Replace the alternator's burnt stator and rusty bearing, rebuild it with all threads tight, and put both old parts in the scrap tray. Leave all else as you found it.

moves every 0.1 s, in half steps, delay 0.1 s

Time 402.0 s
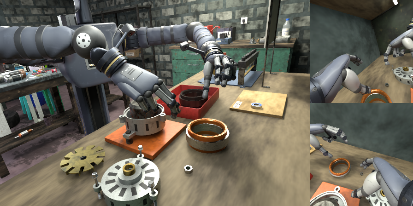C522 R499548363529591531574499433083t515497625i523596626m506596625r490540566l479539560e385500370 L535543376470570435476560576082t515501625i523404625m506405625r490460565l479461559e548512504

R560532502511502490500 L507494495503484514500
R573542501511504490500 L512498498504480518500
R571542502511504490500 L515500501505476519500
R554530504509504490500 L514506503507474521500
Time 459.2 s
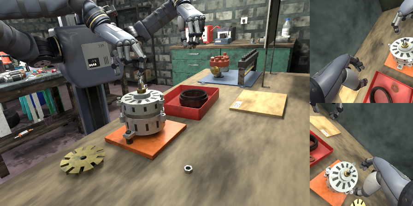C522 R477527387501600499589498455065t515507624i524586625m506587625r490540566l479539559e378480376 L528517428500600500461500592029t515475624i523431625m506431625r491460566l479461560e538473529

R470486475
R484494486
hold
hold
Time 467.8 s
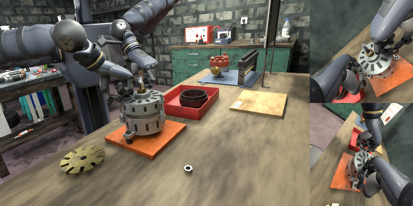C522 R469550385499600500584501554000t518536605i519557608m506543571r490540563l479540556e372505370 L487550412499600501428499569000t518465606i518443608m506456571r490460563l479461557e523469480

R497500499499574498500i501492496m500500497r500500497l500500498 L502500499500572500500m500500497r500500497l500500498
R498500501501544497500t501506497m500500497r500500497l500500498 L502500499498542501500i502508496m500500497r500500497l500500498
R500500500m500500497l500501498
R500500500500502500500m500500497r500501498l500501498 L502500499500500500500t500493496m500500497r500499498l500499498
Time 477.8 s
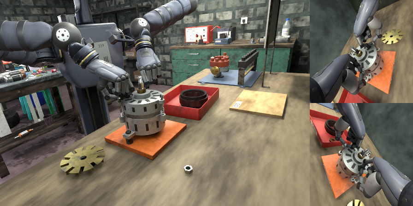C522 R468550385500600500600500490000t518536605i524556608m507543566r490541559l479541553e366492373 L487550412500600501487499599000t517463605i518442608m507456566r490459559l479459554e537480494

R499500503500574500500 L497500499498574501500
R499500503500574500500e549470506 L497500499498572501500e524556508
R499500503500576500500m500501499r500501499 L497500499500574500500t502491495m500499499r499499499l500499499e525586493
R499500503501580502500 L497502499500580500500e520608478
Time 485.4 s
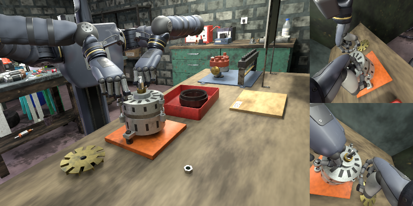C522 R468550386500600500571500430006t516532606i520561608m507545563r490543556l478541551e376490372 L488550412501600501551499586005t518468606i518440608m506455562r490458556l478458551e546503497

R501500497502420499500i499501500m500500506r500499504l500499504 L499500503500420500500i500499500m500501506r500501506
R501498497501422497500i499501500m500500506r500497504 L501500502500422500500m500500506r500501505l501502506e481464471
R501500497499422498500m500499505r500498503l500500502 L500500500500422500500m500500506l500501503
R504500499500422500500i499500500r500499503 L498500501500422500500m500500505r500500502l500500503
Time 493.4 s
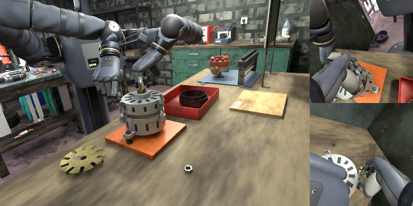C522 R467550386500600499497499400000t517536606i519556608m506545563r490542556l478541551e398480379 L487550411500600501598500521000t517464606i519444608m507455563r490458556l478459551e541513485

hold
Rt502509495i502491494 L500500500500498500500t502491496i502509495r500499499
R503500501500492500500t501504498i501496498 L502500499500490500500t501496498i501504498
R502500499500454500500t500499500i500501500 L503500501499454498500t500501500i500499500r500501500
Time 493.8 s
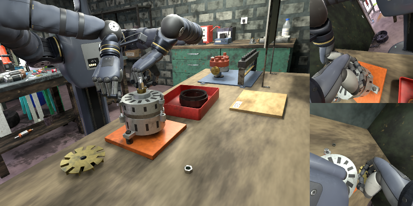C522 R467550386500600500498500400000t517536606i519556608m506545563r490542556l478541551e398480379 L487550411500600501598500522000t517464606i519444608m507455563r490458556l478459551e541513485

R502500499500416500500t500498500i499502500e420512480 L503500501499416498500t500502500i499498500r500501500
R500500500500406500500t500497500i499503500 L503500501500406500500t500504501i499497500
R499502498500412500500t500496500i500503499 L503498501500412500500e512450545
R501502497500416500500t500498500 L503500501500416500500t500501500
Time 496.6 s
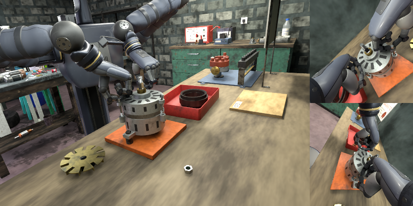C522 R468550385499600500589501546000t518537605i518558608m507544570r490540562l479540556e372504370 L488550413500600501434499575000t517464606i522444608m506456570r490459562l479460556e527474480

R497500499501580497500m500500497r500500497l500500498 L499500498500578500500m500500497r500500497l500500498
R496500501501578497500 L499500498498578501500e537522555
R498500501500578500500m500500497r500501497l500500498e505458509 L499500498499578503500t504491495i495508494m500500497r500499497l500499498e528514547
R498500501500576500500e522456509 L499500498500576500500t505490494i495510493m500500497l500499498
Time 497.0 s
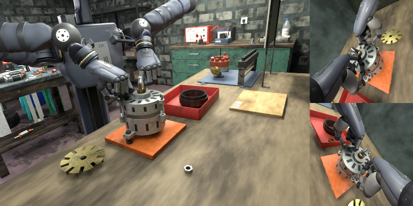C522 R468550385500600500599500487000t518537605i518558608m507544566r490540559l479540553e365495372 L488550412500600500489500599000t515463606i526446608m506456566r490460559l479460554e537479493

R498502501500574500500 L499500498500572500500
R499502503500572500500i502489493m500501498r499501499l500501499 L502502499500570500500m500499498r499499499l500499499
R501500502502572499500e554474504 L502502499500572500500l500499499e529578502
R501502502502576499500 L501502497501576502500e530612489
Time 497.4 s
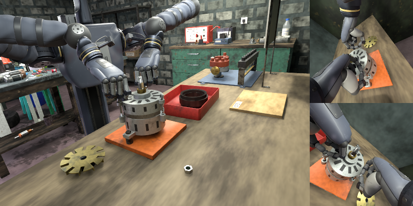C522 R467550385500600499578499437000t518537605i518558608m507545563r490541557l479541552e371487374 L487550412501600500542499591000t517464606i520444608m506456563r490458557l478459552e541485498

R501502502501582502500r500501499l500501499 L501502497501582502500i501511493r500499499e514616469
R501502502501590502500 L502502499500590500500e498606454
R501502502503600501500 L500502500500600500500
R501502502500582500500t500504498i501494497 L500502500501582502500t501494497i501506497
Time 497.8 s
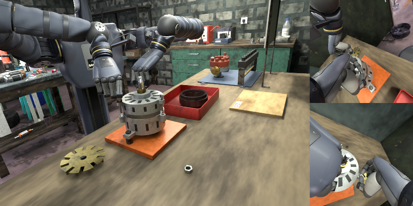C522 R467550386500600500525500403000t518537605i518557608m507545563r490542556l478542551e387482376 L487550411500600500588500548000t518464606i519444608m506455563r490457556l478458551e544508492

R501502502501540502500t500501500i500501500l500500501 L500502500501540502500t499500500i501500500
R502502499501486502500t500499500i500502500e489498498 L502502499502486499500t500502500i501499500
R501502497503434501500t500497500i499504500 L502502499501434497500t500503500i501497500
R499502498503408501500e410516481 L503500501499408498500t500504500i500497500e524462561
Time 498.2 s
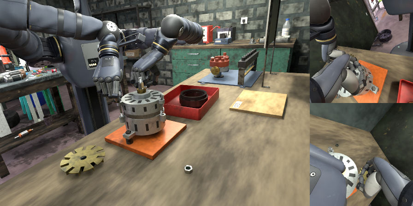C522 R468550386500600499512499401001t518536605i518559608m507545563r490542556l478542551e396480378 L487550411500600501594500535002t518465606i519442609m506455563r490457556l478458551e542513486

R499500498500408500500 L501500502500408500500t500502500e515444552
R499498498499414498500 L501498502500414500500
R501498497500416500500t500500501m500499504r500499504l500500501 L501498502500418500500i500498499m500500502r500501502l500501501
R502500499502418499500m500499506l501497503e437516497 L499500503500420500500i499498499m500501506
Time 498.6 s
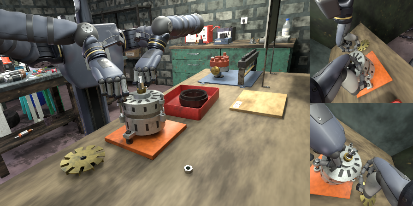C522 R467550385500600500571500430005t518533605i518561608m507545563r490542556l478542552e378485374 L488550412500600501551499586005t518468606i519440608m506455563r490457556l478458551e545503497

R502500499502420499500t500499501m500500506r500497504l501498503 L499500503500420500500i499499500m500502507r500502506l501502505e488452491
R502498499501422497500m500500506r500499505l501498505 L501500502500422500500t499500500m500501507r500501504l501501504
R502500499501424497500m500500505 L500500500500422500500m500500505l501502504
R503500497500426500500m500499503r500501503l500500504 L499498498500424500500t499500501m500499504r500500502l501501503e472470453
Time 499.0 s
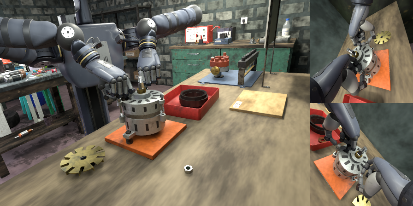C522 R468550386500600500598500482005t518532606i518561608m507544571r490540563l479539556e367489374 L488551412500600501494499600005t518468606i518438608m506457571r490459561l479461555e543494496

R504500499500424500500m500500502r500500502e507558485 L500500500500424500500r500500502
R502500499500422500500r500500502e515572482 L499500503500422500500r500500502
R500502500500416500500 L496500501502416499500r500500502l500500501
R501500502500406500500 L498500501502406499500r500500502l500500501e442482423
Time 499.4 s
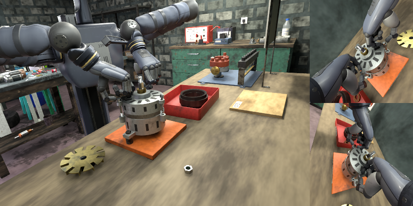C522 R468550385499600500592501539005t518532606i518561608m507544574r490540566l478539559e368501371 L487550413500600500440500580006t517468607i518438608m506456574r490460564l479462558e537488485

R503500501500398500500 L498500501502398499500r500500502
R503500503500392500500 L497502503502394499500l500499501e430478430
R503502503500390500500 L496502501502392499500e419458442
R501500504500392500500 L496500501502390499500e415450454
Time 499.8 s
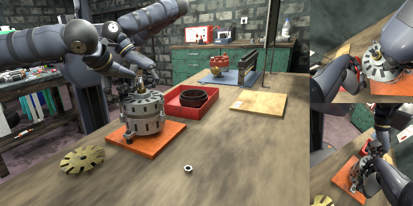C522 R469550386500600500539500592005t518532606i518561608m507544574r490540566l478539559e383508369 L487551413500600500401500516006t517468607i518438608m506456574r490460566l479461559e523484469

R499500503500412500500t500505500i501495500 L496498501500412500500t500495500i500505500e429458468
R501500502498456501500 L497498499500456500500
R500500500498508501500i501495500 L500498500500508500500i500506500
R499500498498562501500t500500501i500501499e443496489 L503500501500562500500t500501499i500501499e522486526
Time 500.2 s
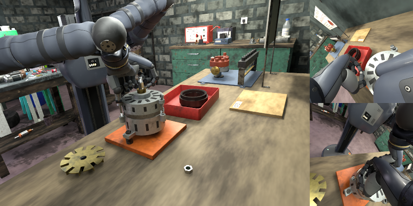C522 R469550386500600500491500600000t518536606i519558608m507544574r490540566l478539559e399509371 L487550413500600501406500467000t517464607i518442609m506456574r490460566l479461560e510476462

R499500496498596501500t500501498i500496497r500500499 L503500501501596502500t501499497i501504497m500500499r500500499l500500499
R499500496500608500500t501505496i501491495m500500497r500500497l501500498e399490492 L500500500501608502500t501493495i502508495m500500497r500500497l500500497e555486557
R499500498499610498500t501509494i502487493 L502500499498608501500t501490495i502511494l501500497
R497498497499608498500m500500497r500500497l501501497 L502500499498606501500m500500497r500500497
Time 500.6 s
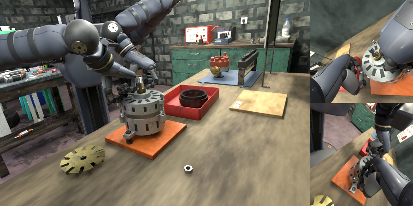C522 R469551386499600500557501582000t518537605i518558608m507544572r490540564l479539558e383508369 L487551413500600501407499536000t518465605i519443608m506456572r490460564l478461558e518473470

R497498497499602498500t501509496m500500497r500500497e428460511 L500500500500600500500t501489495i502511494m500500497r500500497l501499498e565516574
R497498499501590497500i503488493m500500497r500500497l501500498 L500500500500588500500i502511494m500500497l501500498
R496498499501582497500m500500497r500500497l500500498e462452514 L500500500498580501500m500500497r500500497l500500498
R496500501500578500500m500500497l500500498 L500500500499578503500m500500497l500500498
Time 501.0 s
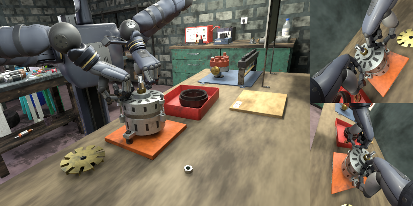C522 R468550385500600500597500524000t518537605i523557608m507544568r490540561l479540555e367501371 L487551412500600501454500589000t517464606i518443608m506456568r490460561l479460555e531476485

R497500503500578500500t501509495m500500497r500501497l500500498 L500500500501576502500m500500497r500499497l500500498e532516552
R497500503499578498500e512456510 L500500500500576500500
R499500503499576498500t503510495m500500497r500501498l500501498 L499500498500574500500m500500497r500499498l500499498
R499500503500574500500 L500500500499572503500
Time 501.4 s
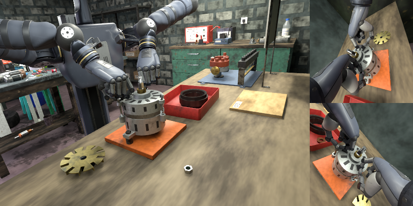C522 R468550385500600500594500467000t516537605i527555608m507544565r490541558l479540553e366491373 L487550412500600501510499599000t517464606i518443608m506456565r490459558l479460553e538481496

R499500503500570500500t505510495m500501498r499501499 L499500498499570503500e524558508
R499500503500574500500e562470507 L499500498500574500500m500499499r499499499l500499499e525588493
R501500502500580500500t505510494i494490493r500501499l500501499 L499500498500580500500e522614479
R501500502499584503500 L499500498500584500500e508616463
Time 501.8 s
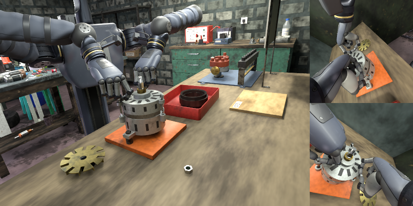C522 R467550385501600501562500422000t516537606i527554608m507545563r490542557l478541552e376485374 L487550412500600501561499580000t517464606i518444608m506455562r490458556l478459551e544494498

R501500502499594503500 L499502498500594500500
R501500502500596500500 L499500498498598501500
R501500502500562500500t505511494r499501500e561492516 L499500498498564501500
hold
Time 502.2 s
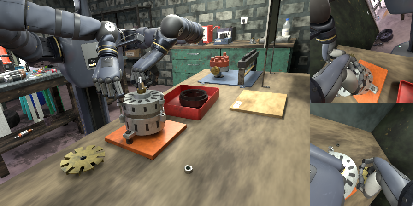C522 R467550386501600500501500400000t517536606i525555608m507545563r490542556l478542551e395481378 L487550411499600500597501525000t517464606i519444608m506455562r490458556l478458551e542512487

hold
hold
L500500500500500500500
R503500501500500500500t504509496 Lt501492496i502509495r500499500
Rt501503499i497496498 L502500499t501497499i501503499
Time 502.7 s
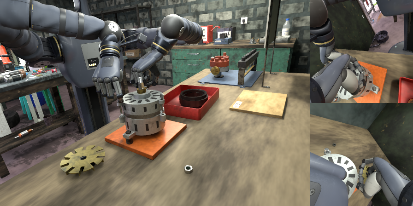C522 R467550386500600500497500400000t518536606i525555608m507545563r489543556l478542551e398480379 L487550411499600500598500521000t517464606i519444608m506455562r490458556l478458551e541513485

R505500502500492500500t500499500i500501500 L502500499500492500500t500501500i500499500r500501500
R505500502501454502500t500498500i501502500 L503502501501454497500t500503500i499498500r500501500
R504502501501416502500t500496501i502503500e423510481 L505502502501416497500t500504500i499496500
R499500498500406500500t500496500i502503500 L503500503500406500500e522460562
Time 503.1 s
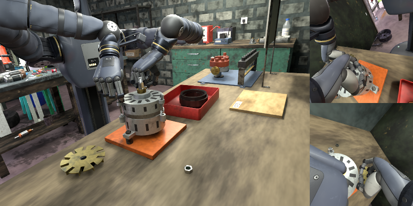C522 R468550386500600500512500401001t518535606i524556608m507545563r489543556l478542551e395480378 L487551411500600501594500535002t517465606i519442609m506455562r490458556l478458551e543512488

R497498499499410498500t500499500i499504500m500499504r500499502l500499501 L501498502498412501500t500501500
R499500498499416498500i496504500m500498507r500498506l501498505 L500498500498416501500e501446527
R501502497500418500500i495503500m500498507r500499504l500499503e428524494 L501500502500418500500i500499499m500501502r500500501l500501501
R501500497500418500500i495501500m499500506r501497504l501499505e441516500 L501500502500420500500m500501506r500502503e490448497
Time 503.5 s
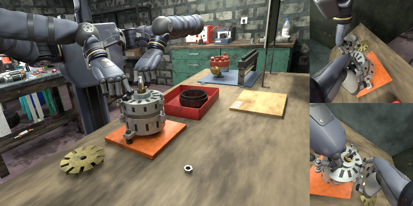C522 R468550386500600500571500430005t518532606i524560608m507544566r490542559l478541553e377485374 L488551412500600500551500586006t517468606i518439609m506455562r490458556l478458551e546502498

R499498498500422500500m499501504r501498504l501499504 L499498503500420500500m500500507r500501506l501502505
R501498497501424497500m500501503 L499498503500422500500m500500506l501501504
R501500497502424499500i499500500r500500502 L500500500500424500500m500500506r500500503l501502504e476472458
R503500497500424500500m500500501l500500501e495550487 L500500500500424500500r500500502l500500504
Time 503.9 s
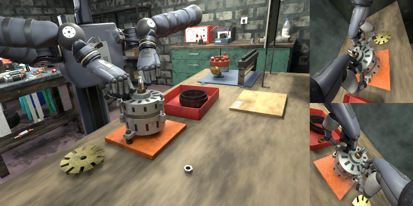C522 R468550386500600500598500482005t518532606i519562608m506544573r491539564l479539558e367490373 L488550412500600500494500600006t517468606i518438608m506456569r490460562l479461555e543493495

R503500501499424498500r500501501e511568483 L498500501500422500500r500500502
R500502500500422500500 L498500501500420500500m500500501r500500502l500500502
R500502500500412500500t499500501 L498500501502414499500r500500502e449478429
R503500501500404500500 L498500501502406499500r500500502l501500501
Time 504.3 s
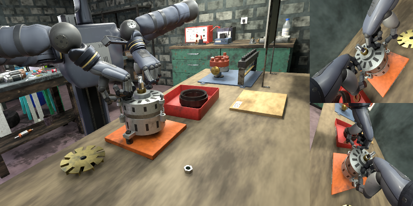C522 R469550385500600500592500538005t518532606i518562608m506544574r491540565l479539559e369501371 L487550412500600500440500580005t517468606i518438608m506456574r490460564l478461559e535488483

R503500503500398500500r499500501 L498502501502398499500e437490425
R503500503500394500500 L496502501503394501500e428474435
R503500503500392500500 L496500501502392499500e419456446
R501500504498394501500t500502500i500498500 L496500501502394499500t500498500i500502500e417448458
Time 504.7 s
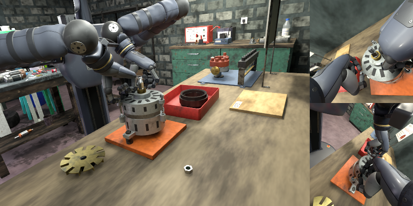C522 R469550386500600500541500591005t517532607i518562608m506544574r490540566l479539559e385507369 L487551413500600500402500518005t517468606i518438608m506456574r490460566l479461560e522484467

R499500504498428501500t500505499i500495500 L496498501500428500500t500495500i500505500e442462476
R500500500498474501500
R499500498498532501500t500503500i500495500 L501500502500532500500i501505500
R499500498498580501500t500498500i500498499 L503500501500580500500t500502500i500501499
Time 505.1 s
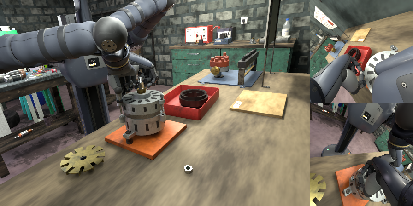C522 R469550386500600501490499599000t517536606i518558608m506544574r490540566l479539559e399508372 L487550413500600500406500466000t517464606i518442608m507456574r490460566l479461560e510476462

R497500497498602501500t501502497i501494496m500500499r500500498l500500499e404496488 L502500499500604500500t501497498i501505497m500500499r500500498l500500498e547482553
R497500497500608500500t502508495i502491494m500500497r500500497l501500497 L502500499499608503500t501492495i502508494m500500497r500500497l500500497
R497500497499610498500t502510494i502490494m500500497e403480501 L502500499499606503500t501490494i502510494r500500497e566498570
R497500499499608498500t502510495i502489494m500500497r500500497l501501497 L502500499500604500500t501489494i502511494m500500497r500500497l501500497
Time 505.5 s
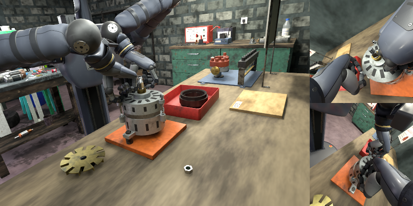C522 R469551386499600499555501584000t517536605i519557607m506543572r490540564l479539558e381507369 L487551413500600501406499534000t518464606i519443607m507456572r490460564l479461558e519473472

R498500501501598497500m500500497r500500497e434456511 L500498500499596498500m500500497r500500497
R498500501501586497500i502490495m500500497l500500498 L500498500498586501500m500500497r500500497l501499498
R497500503499580498500m500500497r500500497l500500498 L502500499499578503500m500500497r500500497l500500498e548526563
R497500503499578498500 L500500500501576502500
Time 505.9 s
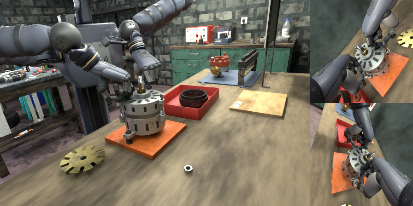C522 R469551385499600500597501525000t517536605i519556607m506544568r490540561l479540555e367499371 L488551412500600500453500588000t517464606i519443608m507456568r490460561l479461555e533477487

R498500505502578499500t503511495m500500497r500501497l500501498e504456511 L500500500500576500500m500500497r500499497l500500498e526514548
R499500504500576500500e520452510 L500500500500576500500
R500500506500574500500 L500500500500574500500m500500497l500499498
R500500506500572500500m500501498r500501499l500501498 L499500498499572503500
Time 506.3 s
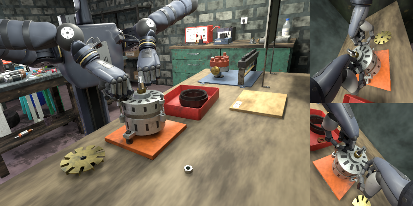C522 R468551385500600500595500468000t516536606i519556608m506544565r490541558l478541552e367490373 L487551412501600501509499600000t517464606i519443608m507456565r490459557l479460552e539481497

R502500506498572501500e555470506 L499500498499570503500m500499498r500499499l500499499e529576502
R502500506498576501500 L499500498500576500500e528606488
R503500508499580498500r500501499 L500500500500582500500e514614469
R505500507500588500500 L500500500500588500500t502489494i501510494r499499499l500499500e498606452
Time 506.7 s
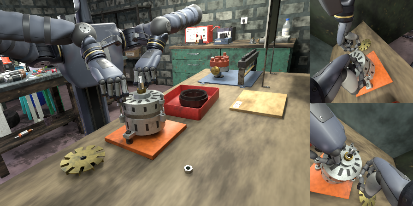C522 R467550385500600500564500423000t516536606i519556608m506545563r490541557l478542551e378484375 L487551412500600501559500580000t517464606i519444608m507455563r490458556l478459551e544496497

R505500507500598500500e604478522 L500500500500598500500
R506500506498586501500e588482521 L500500500499586503500
R506500504498546501500 L502500499498546501500e485522465
L502500499
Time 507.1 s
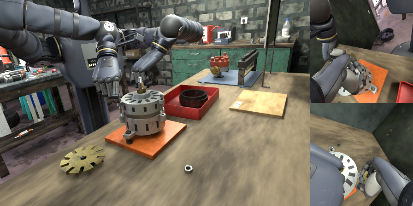C522 R467550386500600500503500400000t516536606i519556608m506545563r490542556l478542551e396480378 L487550411499600501596501527000t518464606i518444608m507455562r490457556l478458551e542512486

hold
L502500499500500500500
hold
hold
Rt502506497i501494496 Lt501494497i501506497
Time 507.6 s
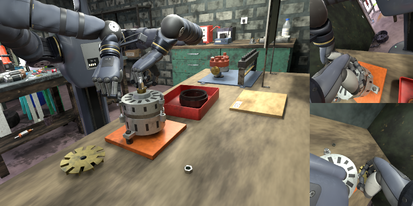C522 R467550386500600500497500400000t516536606i519556608m506545563r490542556l478542551e398480379 L487550411499600500598500521000t518464606i518444608m507455562r490457556l478458551e541514485

R504502501500490500500t500501500i500499500 L502500499502492499500t500499500i500501500
R504502501500454500500t500498500i500501500 L504502501502454499500t500501500i500499500
R502502499500416500500t500497500i500503500 L504502501499416498500t500503500i500497500e526472561
R502500499500404500500t501496501i500503499 L503500503500406500500t500504501i500497500e523450564
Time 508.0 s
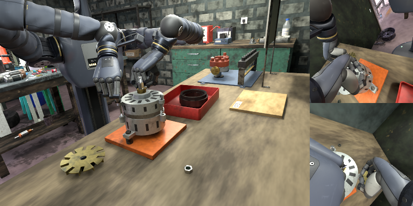C522 R468551386500600500520500402001t515535606i518558609m506545563r490542556l478542551e394480378 L487551411500600501590499543001t518465606i518442608m507455562r490457556l478458551e543513488

R500500500500410500500t501497500 L501498504500412500500t500503500
R499500498500416500500t501500500i500503500m500499503r500499502l500499501e418526491 L501500502500416500500t500501500
R501500497499418498500m500500506r500497503l501498505 L500500500498418501500i500499499e497452514
R502500499499418498500t501500500m500500506r500499506l500499504e441516500 L501500502498418501500m500500501r500500501l500500501e489444500
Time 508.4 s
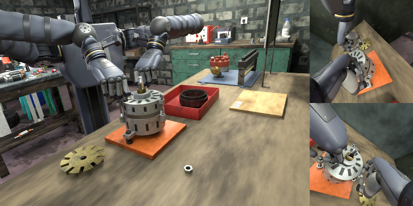C522 R468551386499600500576501435005t516532606i518561608m506544565r490541557l478541551e376485374 L488551412500600501544499590005t518468606i518440608m507455562r490457556l478458551e546503498

R500498500500420500500m500500506r500500504l501498504 L499498503500420500500m500501505r500500503l501502503
R502498499502424499500m500499505r500499503l501499504 L499498503500424500500m500501506r500501503l500501503
R501500497501426497500t500500501r500500502l501499504 L500500500500424500500m500500506r500502506l501502505e476472458
R503500497499424498500m500500502r500500502e493548488 L500500500500424500500m500500506r500500504l500500503
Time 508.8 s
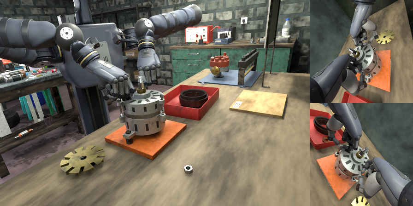C522 R468551386499600500599501489006t517532606i518562608m506543572r490540563l479539557e367489374 L488551412500600500487500599005t518468606i518439608m507456568r490458559l478460554e543493495

R502500499500422500500r500500502e510570481 L498500501500422500500m500500505r500500504l500500503
R501502502500420500500r500500502l500500501 L498500501500420500500l500500502
R500502500500414500500m500500501 L498502501503414501500m500500502r500500502
R503500501500404500500 L499502503503406501500r500500502l501500501e441484426
